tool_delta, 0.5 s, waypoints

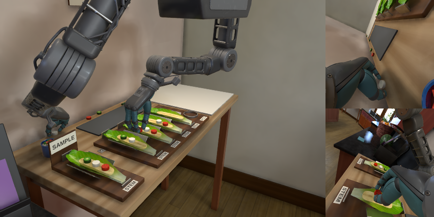R -72 380 784, -1 100 0, -71 -1 -70, 14, tips 16 30 125, 23 59 126, 6 60 125, -10 41 59. L -418 465 910, -43 87 26, -51 0 -86, 21, tips 14 -21 125, 15 -72 126, 7 -44 74, -10 -40 66. Base. Camera 479, 1 37 93, 100 -2 0

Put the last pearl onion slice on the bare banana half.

R503502513500500500486t501506499i499496499m500497499r500500501 L500500498499500500492t500494500i500505500m500500500r500500500 B500500500
